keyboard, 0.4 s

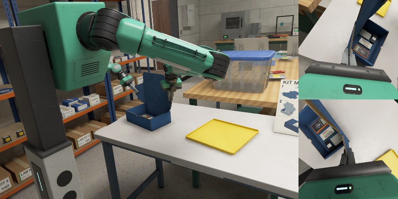R 83 421 1259, -8 94 33, 97 0 23, 2. L -124 425 1495, 64 72 -27, -39 0 -92, 2. Base. Camera 590, -3 31 95, 100 9 0

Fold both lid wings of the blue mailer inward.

R> a12 f1 s2 i1 e14 l1 x2 L> a5 f2 s14 i1 q14 l1 x2
